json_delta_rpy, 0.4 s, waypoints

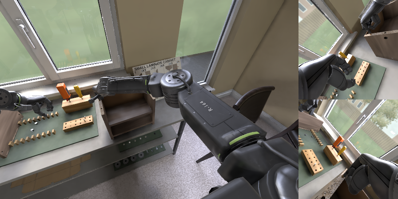R 692 34 1000, 21 8 -98, 91 34 22, 0, tips 18 37 68, 15 40 104, 5 37 62, -9 34 56, -19 32 50. L 638 257 1042, 0 0 -100, -91 42 0, 18, tips 13 -24 104, 20 -55 105, 5 -55 105, -8 -34 55, -18 -33 50. Base. Head -22 44. Camera 123 -30 1475, 67 -27 -69, -37 -93 0

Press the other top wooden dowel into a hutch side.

{"right": {"position": {"x": 1.7, "y": -0.4, "z": 17.8}, "rotation": {"roll": -0.6, "pitch": 1.0, "yaw": 0.0}, "thumb": {"thumb_x": 0.5, "thumb_y": 0.2, "thumb_z": 0.5}, "index": {"index_x": 0.0, "index_y": 2.1, "index_z": 1.0}, "middle": {"middle_x": 0.0, "middle_y": 0.0, "middle_z": -0.1}, "ring": {"ring_x": 0.0, "ring_y": 0.0, "ring_z": -0.1}, "little": {"little_x": 0.2, "little_y": -0.1, "little_z": 0.4}}, "left": {"position": {"x": 5.0, "y": 0.6, "z": -2.9}, "rotation": {"roll": 0.0, "pitch": 0.3, "yaw": 0.0}, "thumb": {"thumb_x": 0.0, "thumb_y": -0.1, "thumb_z": 0.0}, "middle": {"middle_x": -0.3, "middle_y": 0.4, "middle_z": 0.0}, "ring": {"ring_x": 0.0, "ring_y": -0.2, "ring_z": -0.4}, "little": {"little_x": 0.2, "little_y": 0.4, "little_z": -0.4}}, "base": {"forward": 0.0, "left": 0.1, "turn_left": 0.0}}
